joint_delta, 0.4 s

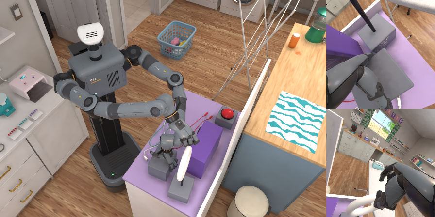R joints 100 14 -49 37 -131 68 -140, 739 129 1331, 22 11 -97, 97 6 23, 16, tips 17 24 108, 26 69 109, 6 44 75, -13 40 67. L joints 74 40 -88 63 -89 68 -111, 578 80 950, -50 -31 -81, -69 -43 58, 96, tips 17 35 108, 32 -129 107, 6 -130 109, -20 -129 106. Torso joints 783. Base. Camera 1238 -350 2421, -52 35 -78, 55 83 1

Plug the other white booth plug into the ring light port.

R496510498522500508509501t500500500i500500500m500500500r500500500 L504512495549490499539500t500500501i500503502m500501501r500500500 B500500500
